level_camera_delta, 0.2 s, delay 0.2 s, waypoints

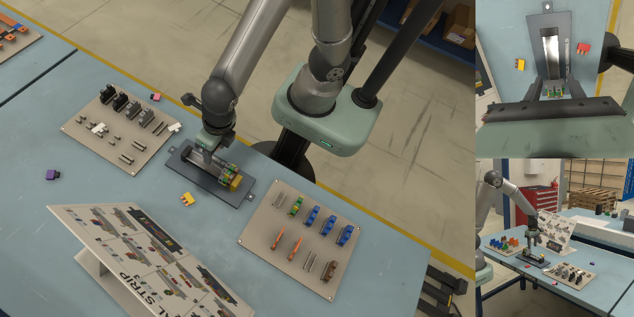R 23 730 442, 0 100 0, 52 0 86, 50. Base. Camera 840, 10 86 50, 99 -12 0

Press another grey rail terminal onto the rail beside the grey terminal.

R384497589500500500500
